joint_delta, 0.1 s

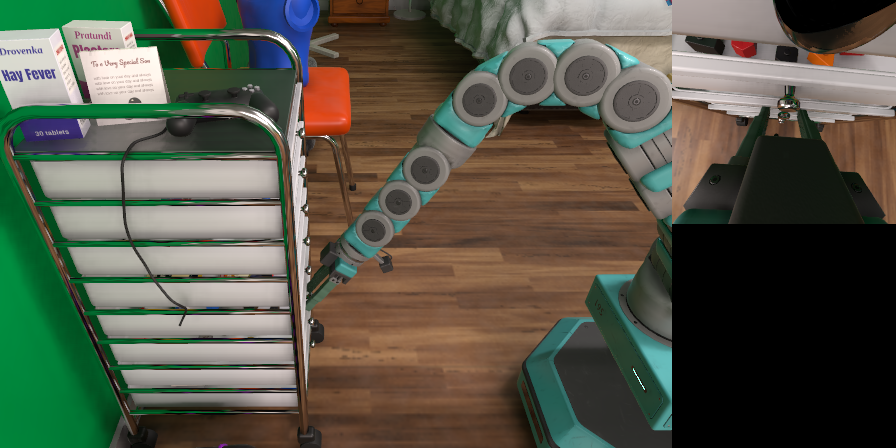R joints 8 14 9 27 -2 -2 -23, 705 -115 317, 57 0 -82, 0 -100 0, 40. Torso joints 122. Camera 649 612 1064, 0 -79 -61, -100 0 0

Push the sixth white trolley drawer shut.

R499501501499499500499500
